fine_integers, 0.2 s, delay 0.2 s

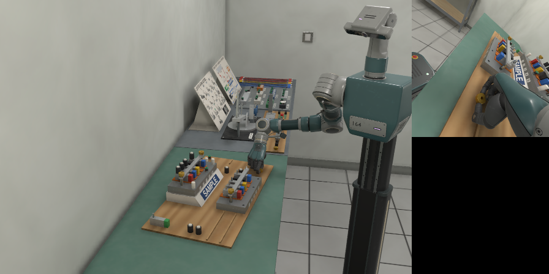R 21 -498 9, -1 0 -100, 94 34 -1, 12, tips 17 27 106, 17 65 108, 6 43 74, -10 40 66, -22 39 59. Base. Camera 1581 572 959, -69 -62 -38, -67 74 -1
2080,-49796,940,-18001,-25668,41,1199,1717,2727,10643,1738,6548,10790,598,4305,7380,-984,4007,6565,-2154,3915,5937,0,0,0

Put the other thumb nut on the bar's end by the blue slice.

2039,-49831,1662,-17999,-25668,41,0,1758,3405,10393,1858,5814,10491,602,4303,6922,-981,4006,6117,-2054,3915,5637,3,-2,-1
